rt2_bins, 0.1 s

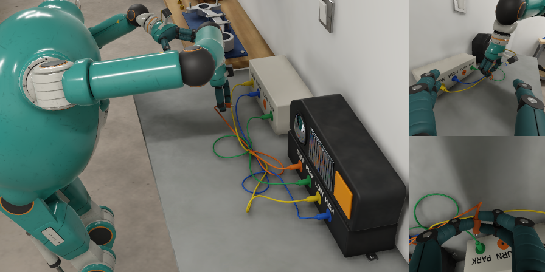R 486 19 71, 15 -2 -99, 17 98 1, 5, tips 0 -12 129, 12 9 131, -12 10 131. L 412 195 176, 64 -74 -22, -76 -65 -2, 126, tips 0 75 145, 12 -74 147, -12 -74 147. Base. Camera 278 -1656 1097, 7 83 -55, 99 -11 -4

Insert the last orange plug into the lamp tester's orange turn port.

0 131 130 127 127 129 143 255 128 128 128 128 128 128 128 128 128 128 128 128 128 128 128 0 128 128 128 128 128 128 128 128 128 128 128 128
